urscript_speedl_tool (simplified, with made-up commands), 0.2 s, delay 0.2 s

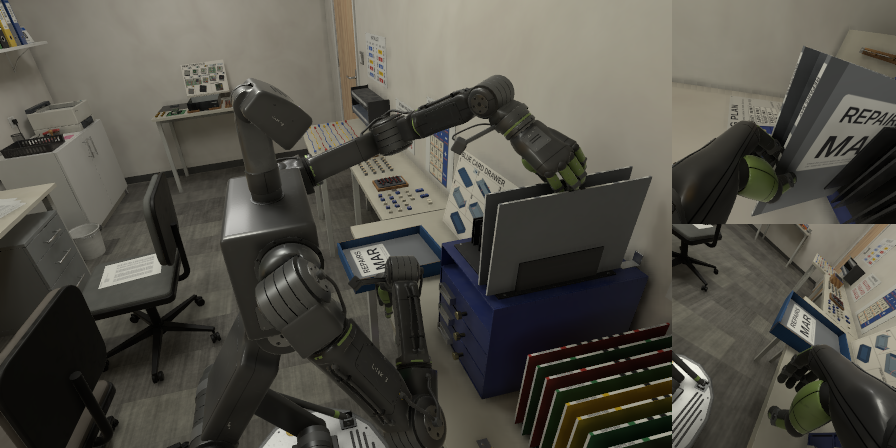R 58 721 778, 0 100 1, -15 -1 99, 32, tips 15 23 124, 21 70 126, 4 71 125, -13 71 122, -27 73 109. L 389 363 669, 57 82 8, -16 2 99, 0, tips 16 -37 124, 21 -52 125, 4 -52 125, -12 -52 121, -28 -51 110. Base. Camera 834, -5 50 86, 99 10 0

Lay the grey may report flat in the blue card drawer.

right: speedl(in_tool([0.001, -0.004, 0.000, 0.00, 0.00, 0.00]), a=5)
right: rq_move(170)
right: set_thumb([0.000, 0.000, 0.000])
right: set_index([0.000, 0.000, 0.000])
right: set_middle([0.000, 0.000, 0.000])
right: set_ring([0.000, 0.000, 0.000])
right: set_little([0.000, 0.000, 0.000])
left: speedl(in_tool([-0.115, -0.007, -0.164, -0.01, -0.01, 0.01]), a=5)
left: rq_move(255)
left: set_thumb([0.000, 0.000, 0.000])
left: set_index([0.000, 0.000, 0.000])
left: set_middle([0.000, 0.000, 0.000])
left: set_ring([0.000, 0.000, 0.000])
left: set_little([0.000, 0.000, 0.000])
set_base([0.000, 0.000, 0.00])
